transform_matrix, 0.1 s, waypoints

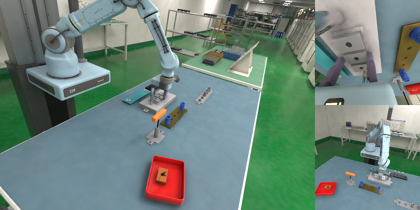R 543 242 47, 0 -3 -100, 100 0 0, 58. Base. Camera 901 -495 486, -40 76 -52, 84 53 13
matrix: -0.003 1.000 0.002 0.543 1.000 0.003 -0.028 0.242 -0.028 0.001 -1.000 0.047; gripper: 0.058
base: 0.000 0.000 0.000

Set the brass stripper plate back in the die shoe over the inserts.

matrix: -0.006 1.000 -0.004 0.545 0.999 0.005 -0.041 0.242 -0.041 -0.004 -0.999 0.054
